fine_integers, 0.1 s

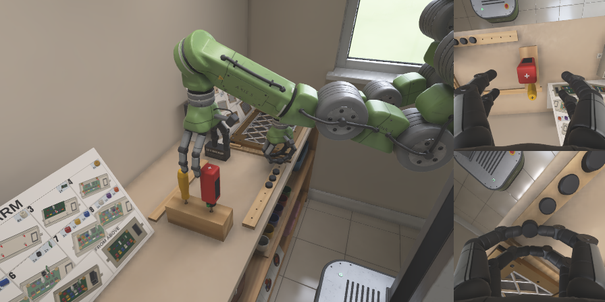R 483 -46 34, 0 0 -100, 71 70 0, 20, tips 18 -17 130, 18 19 130, -18 6 130, -18 -6 130. L 568 323 264, 0 0 -100, 12 99 0, 107, tips 19 61 147, 18 -62 147, -18 -62 147, -18 63 147. Base. Camera 259 820 676, 37 -74 -56, -90 -44 -3
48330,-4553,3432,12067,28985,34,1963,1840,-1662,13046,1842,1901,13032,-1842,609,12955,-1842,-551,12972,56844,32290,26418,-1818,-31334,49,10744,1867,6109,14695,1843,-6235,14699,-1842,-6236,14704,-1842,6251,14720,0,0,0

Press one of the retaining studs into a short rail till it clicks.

49145,-5336,5774,13073,28551,16,488,1840,-890,12600,1842,511,12396,-1842,-444,12308,-1842,550,12275,56833,32280,26430,-1818,-31336,45,9396,1867,5609,14695,1842,-5135,14699,-1842,-5136,14704,-1842,5251,14720,-4,-12,-2
